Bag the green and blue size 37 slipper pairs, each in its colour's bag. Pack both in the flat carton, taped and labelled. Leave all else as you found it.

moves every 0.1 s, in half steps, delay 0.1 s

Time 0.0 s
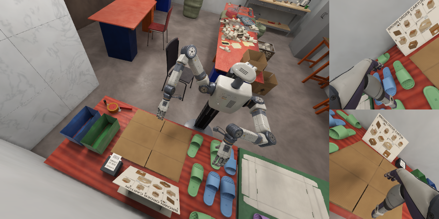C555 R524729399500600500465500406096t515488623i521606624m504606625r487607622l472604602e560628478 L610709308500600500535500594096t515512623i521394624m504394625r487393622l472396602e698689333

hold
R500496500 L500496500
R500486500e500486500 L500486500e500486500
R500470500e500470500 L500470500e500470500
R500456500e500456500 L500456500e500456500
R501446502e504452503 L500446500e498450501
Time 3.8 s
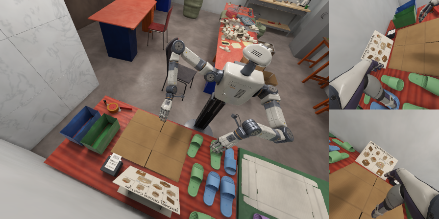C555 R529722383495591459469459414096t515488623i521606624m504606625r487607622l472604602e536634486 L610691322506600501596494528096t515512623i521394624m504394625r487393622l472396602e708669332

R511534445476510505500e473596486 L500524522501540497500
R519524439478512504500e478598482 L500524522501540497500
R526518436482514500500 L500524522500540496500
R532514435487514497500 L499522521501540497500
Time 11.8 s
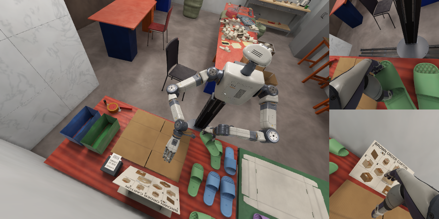C555 R537726313491597478461476411096t515488623i521606624m504606625r487607622l472604602e538687428 L622737354512595471536469412057t515488625i521415625m504418625r488411621l473419610e704685336

L524480490497458499500
L523482488496460497500
L525482488496460497500
L526482489496458497500
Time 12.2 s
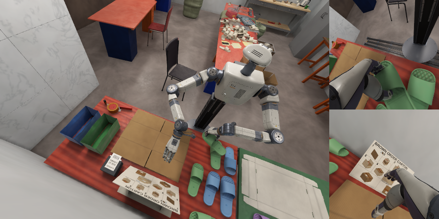C555 R537726313491597478461476411096t515488623i521606624m504606625r487607622l472604602e538687428 L628733352521594474559467427056t515488625i521415625m504418625r488412621l473419610e711684335

L528482488498458496500t500491499r500504500
R500500500 L530484488498458496500
L530484485498460496500
L530484485498460496500
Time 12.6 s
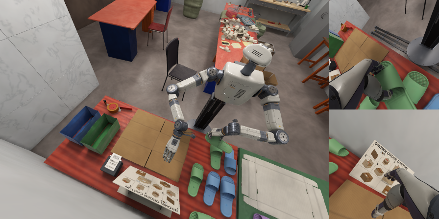C555 R537726313491597478461476411096t515488623i521606624m504606625r487607622l472604602e538687428 L633730350529594480577465447055t515487624i521416625m504418625r487412622l473419610e717683334

L530484485498458496500
L531486487498458496500e538486497
R505502497 L532486484498458496500
R541512484 L535486485498460496500
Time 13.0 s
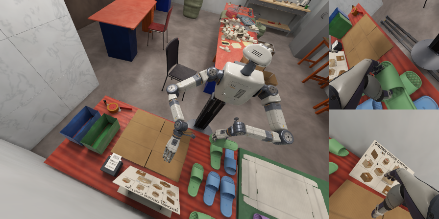C555 R537726313491597478461476411096t515488623i521606624m504606625r487607622l472604602e538688428 L640727347536593488588462471055t515487624i521416626m504418625r487412622l473419610e725680334

R581524469 L535486485498460496500
R606534461 L537488484501460497500
R610534457e543530443 L539488480501458497500
R607534458e548528440 L540490482500458496500
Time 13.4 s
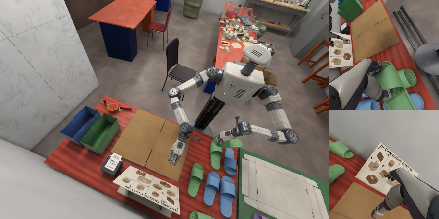C555 R553731307491597478461476411096t515488623i521606624m504606625r487607622l472604602e544693419 L647724344539592499592461497054t515486624i521416626m504418625r487413622l473419610e732679335

R607534458501500502500e553528440 L539488483500458496500
R607534460e561530438 L540488482500458496500
R607534458e565526441 L542490481500460496500t501490499i499509499m500503499r500504500l500502500
R607532458e568524444 L544490480501460497500
